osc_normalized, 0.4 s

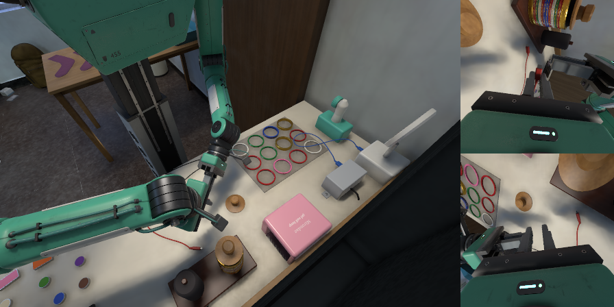R 390 -104 934, -11 35 -93, 40 -84 -36, 21. L 344 -80 912, 34 -82 -46, 16 -43 89, 11. Base. Camera 634 -213 1479, -47 42 -78, 70 71 -5

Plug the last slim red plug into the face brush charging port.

[0.101, -0.206, -0.174, -0.302, -0.351, 0.196, 0.62, 0.000, 0.000, 0.000, 0.000, 0.000, 0.000, 0.99, 0.000, 0.000, 0.000]
